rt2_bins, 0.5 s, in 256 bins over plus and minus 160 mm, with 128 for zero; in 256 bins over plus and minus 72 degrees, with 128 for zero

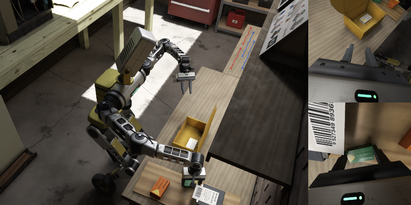R 607 -303 26, 0 0 -100, -89 -46 0, 73. L 368 206 157, 44 -63 -64, -82 -57 0, 35. Base. Camera 713 -1108 1347, -28 66 -70, 90 44 5

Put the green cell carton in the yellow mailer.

0 124 130 180 128 128 129 99 128 128 128 128 128 128 173 128 128 128
